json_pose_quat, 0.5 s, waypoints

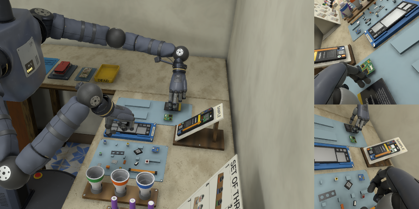R 499 -188 945, 0 0 -100, 71 71 0, 16, tips 17 25 106, 17 69 107, 6 44 74, -10 40 66, -21 39 59. L 652 201 833, 0 0 -100, -1 100 0, 55, tips 15 -11 124, 24 -82 125, 6 -82 125, -10 -40 67, -21 -39 60. Base. Camera 714 -1049 1644, -9 83 -55, 99 13 3
{"right": {"position": [0.499, -0.188, 0.945], "rotation": [0.001, 0.381, 0.924, 0.000], "gripper": 0.016, "thumb": [0.017, 0.025, 0.106], "index": [0.017, 0.069, 0.107], "middle": [0.006, 0.044, 0.074], "ring": [-0.010, 0.040, 0.066], "little": [-0.021, 0.039, 0.059]}, "left": {"position": [0.652, 0.201, 0.833], "rotation": [0.000, -0.005, 1.000, -0.001], "gripper": 0.055, "thumb": [0.015, -0.011, 0.124], "index": [0.024, -0.082, 0.125], "middle": [0.006, -0.082, 0.125], "ring": [-0.010, -0.040, 0.067], "little": [-0.021, -0.039, 0.060]}, "base": [0.000, 0.000, 0.000]}

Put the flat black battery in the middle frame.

{"right": {"gripper": 0.017, "thumb": [0.018, 0.025, 0.106], "middle": [0.006, 0.044, 0.075], "little": [-0.021, 0.039, 0.060]}, "left": {"position": [0.652, 0.201, 0.826], "gripper": 0.056, "thumb": [0.015, -0.012, 0.124], "little": [-0.021, -0.040, 0.060]}}
